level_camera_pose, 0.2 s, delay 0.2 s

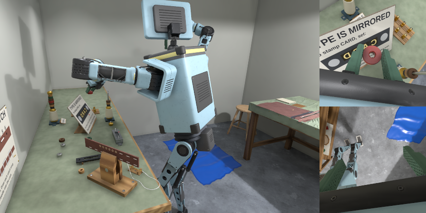R 85 83 1736, 0 100 0, 54 0 84, 110. L -467 359 1331, -59 71 38, 55 1 84, 34. Base. Camera 625, 1 33 94, 100 -2 0
R521521684500600500554500584110 L383590583441571538555501584034 B500500500

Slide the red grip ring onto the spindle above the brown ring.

L403589597442571541559501581022
